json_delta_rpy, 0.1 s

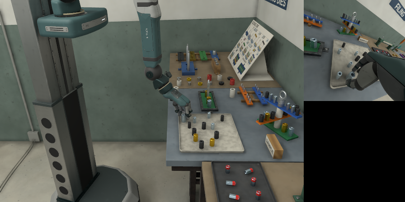R 572 -11 39, 7 20 -98, 94 -34 0, 16, tips 15 25 124, 15 69 126, 6 43 74. Base. Camera 844 -1046 662, -33 82 -46, 93 35 -4

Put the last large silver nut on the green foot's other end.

{"arm": {"grip": 0.09, "index": {"index_x": 0.0, "index_y": -1.0, "index_z": 0.0}}}
